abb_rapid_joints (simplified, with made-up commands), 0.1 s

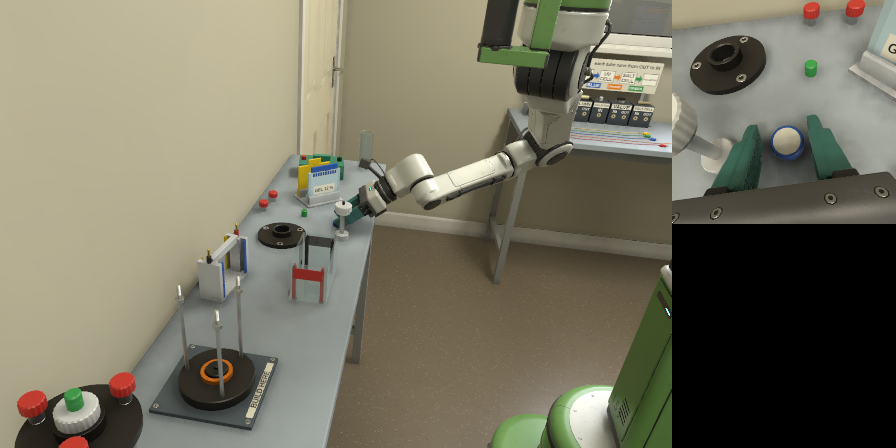R joints 109 57 -138 120 2 -27 -138, 735 -125 24, 77 21 -60, 27 -96 0, 47. Torso joints 547. Base. Camera 474 1025 619, 20 -86 -46, -97 -26 5
MoveAbsJ [109.3,56.8,-138.1,119.9,1.7,-26.9,-138.0], v10, fine, tool0;
g_MoveTo 47.5;
Set_torso [547.2];
Set_base [0.0,0.0,0.0];

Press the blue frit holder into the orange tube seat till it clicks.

MoveAbsJ [108.8,55.8,-137.8,118.6,1.6,-26.7,-138.3], v80, fine, tool0;
Set_base [-0.1,0.0,0.0];
